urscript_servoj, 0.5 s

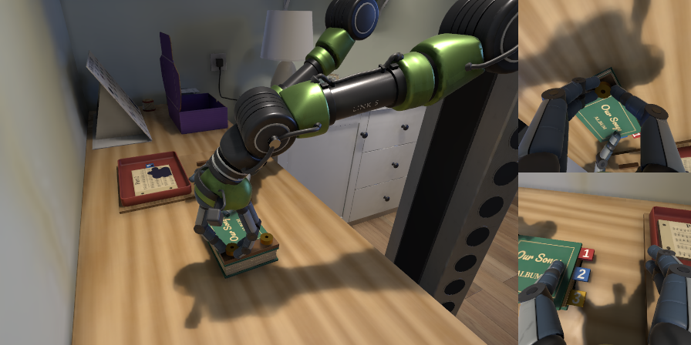R joints -20 9 47 82 -44 -1, 548 42 52, 75 36 -56, 48 -87 9, 120, tips 0 -69 145, 12 68 147, -12 68 147. L joints 3 4 73 17 -44 150, 521 228 59, -7 2 -100, 95 -30 -7, 15, tips 0 17 145, 12 -15 146, -12 -17 146. Torso joints 830. Base. Camera 543 636 423, -15 -87 -47, -99 16 2
servoj([-0.3474, 0.1549, 0.8157, 1.4292, -0.7760, -0.0247]) # right
rq_move(13) # right
set_thumb([0.000, -0.069, 0.145]) # right
set_index([0.012, 0.068, 0.147]) # right
set_middle([-0.012, 0.068, 0.147]) # right
servoj([0.0591, 0.0724, 1.2720, 0.3003, -0.7742, 2.6243]) # left
rq_move(224) # left
set_thumb([0.000, 0.017, 0.145]) # left
set_index([0.012, -0.015, 0.146]) # left
set_middle([-0.012, -0.017, 0.146]) # left
set_torso([0.830])
set_base([0.000, 0.000, 0.0000])

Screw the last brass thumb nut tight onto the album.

servoj([-0.3645, 0.1543, 0.8057, 1.3917, -0.7335, -0.0183]) # right
rq_move(43) # right
set_thumb([0.000, -0.064, 0.147]) # right
set_index([0.012, 0.068, 0.146]) # right
set_middle([-0.012, 0.068, 0.146]) # right
servoj([0.1344, 0.2042, 1.1057, 0.6421, -1.3468, 1.4405]) # left
rq_move(255) # left
set_thumb([0.000, -0.009, 0.132]) # left
set_index([0.012, 0.001, 0.139]) # left
set_middle([-0.012, 0.003, 0.138]) # left
set_base([0.000, 0.000, -0.0001])
